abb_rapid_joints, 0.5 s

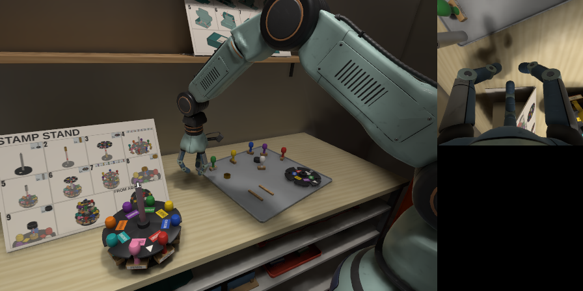R joints -8 43 83 -8 45 -113, 592 65 91, 9 -7 -99, -59 80 -11, 35, tips 0 -25 147, 22 13 147, -22 13 147. Torso joints 308. Base. Camera 21 451 493, 69 -60 -41, -65 -76 3
MoveAbsJ [-8.2,42.6,83.3,-8.0,44.6,-112.6], vmax, fine, tool0;
g_MoveTo 35.0;
Set_thumb [0.0,-25.4,146.8];
Set_index [22.1,12.7,146.8];
Set_middle [-22.1,13.0,146.5];
Set_torso [308.1];
Set_base [0.0,0.0,0.0];

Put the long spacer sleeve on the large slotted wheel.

MoveAbsJ [1.8,57.9,47.9,0.2,68.5,-127.4], vmax, fine, tool0;
g_MoveTo 35.5;
Set_thumb [0.0,-25.6,147.0];
Set_index [22.4,12.8,146.9];
Set_middle [-22.5,13.1,146.6];
